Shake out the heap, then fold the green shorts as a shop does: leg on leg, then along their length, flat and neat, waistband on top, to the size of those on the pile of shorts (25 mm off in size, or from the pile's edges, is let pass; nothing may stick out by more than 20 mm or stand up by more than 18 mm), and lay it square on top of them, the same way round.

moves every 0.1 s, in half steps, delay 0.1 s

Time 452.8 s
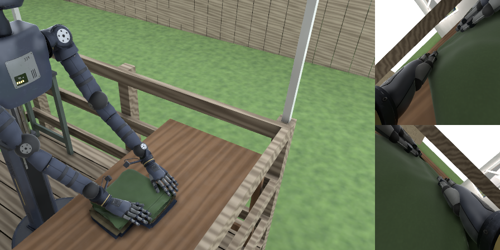C536 R443806494533594490590466473030t555604575i527644597m504654602r483645598l460623585e349713508 L472806535523594474438535570030t556396574i527357597m504347602r482355597l460377585e396721601

hold
hold
hold
hold
hold
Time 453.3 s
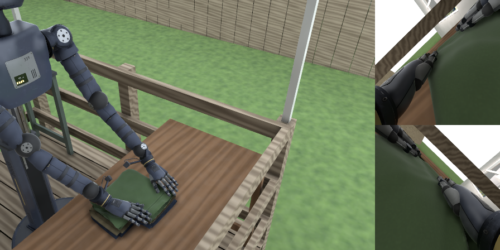C536 R443806494533594490590466473030t555604575i527644597m504654602r483645598l460623585e349713508 L472806535523594474438535570030t556396574i527357597m504347602r482355597l460377585e396721601

L500496500
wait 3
R497500501 L499500502
R498502499 L499504502
hold
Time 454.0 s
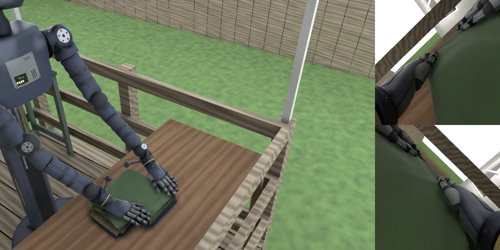C536 R443806494533594490590466473030t555604575i527644597m504654602r483645598l460623585e349713508 L472807536523594474438535570030t556396574i527357597m504347602r482355597l460377585e396721601

R498498499m500499500
hold
Rm500499500
hold
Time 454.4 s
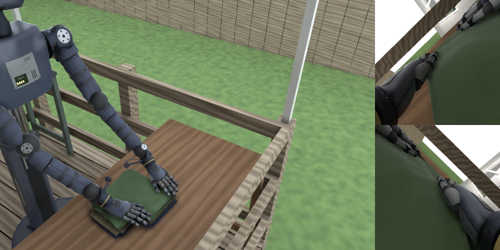C536 R443806494533594490590466473030t555604575i527644597m504653601r483645598l460623585e349714508 L472807536523594474438535570030t556396574i527357597m504347602r482355597l460377585e396721601

R499498502i499499500
hold
R500498500e496506498
Re488512494
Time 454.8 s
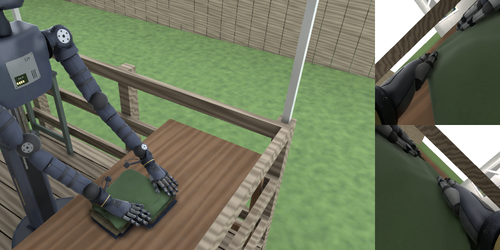C536 R443807494533594490590466473029t555604575i526643596m504653601r483645598l460623585e349714508 L472807536523594474438535570030t556396574i527357597m504347602r482355597l460377585e396721601

Ri500500501
Re483516493 Le500506509
Re479520493
Re482520495
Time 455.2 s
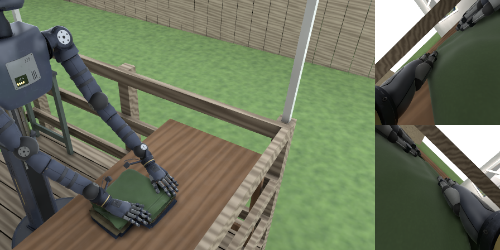C536 R443807494533594490590466473030t555604575i527644596m504653601r483645598l460623585e345718507 L472807536523594474438535570030t556396574i527357597m504347602r482355597l460377585e396723604

hold
Re485516499 Le502506513
Re483520498
hold
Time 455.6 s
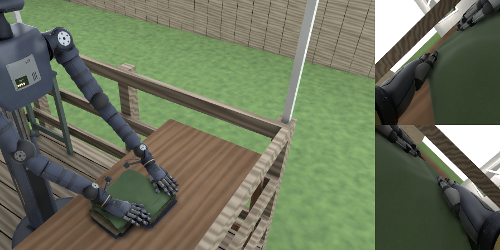C536 R443807494533594490590466473030t555604575i527644597m504653601r483645598l460623585e342721506 L472807536523594474438535570030t556396574i527357597m504347602r482355597l460377585e397725607

Re489514499 Le506504514
hold
Re491512495 Le509504514
hold
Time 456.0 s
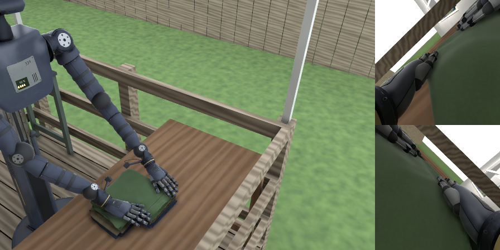C536 R443807494533594490590466473030t555604575i527644597m504653601r483645598l460623585e340723506 L472807536523594474438535570030t556396574i527357597m504347602r482355597l460377585e398725609

Re493510496 Le510502512
hold
Ri500499501
L498498499
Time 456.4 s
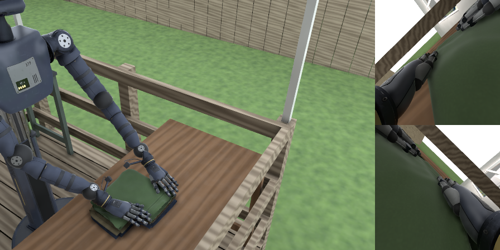C536 R443807494533594490590466473030t555604575i527643597m504653601r483645598l460623585e339725505 L472807536523594474438535570030t556396574i527357597m504347602r482355597l460377585e399726611

Le504500505
hold
hold
hold
